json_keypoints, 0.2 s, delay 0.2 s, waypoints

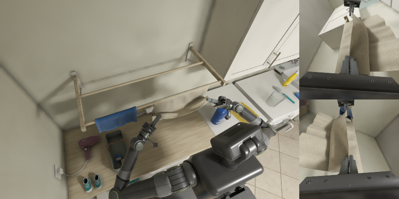R 431 -175 527, 46 85 25, -48 0 88, 2. L 431 175 527, 46 -86 25, 48 0 -88, 2. Camera -26 418 1360, 57 -23 -79, -37 -93 0
{"right": {"points": [376.2, -277.3, 497.4, 436.4, -174.9, 517.7, 425.8, -174.8, 536.9]}, "left": {"points": [376.8, 277.2, 497.4, 436.6, 174.6, 517.3, 426.1, 174.5, 536.5]}}

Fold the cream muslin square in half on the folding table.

{"right": {"points": [378.6, -278.5, 524.2, 438.8, -175.0, 537.2, 431.4, -175.0, 555.8]}, "left": {"points": [379.4, 278.0, 522.7, 439.3, 174.3, 535.4, 432.0, 174.3, 554.1]}}
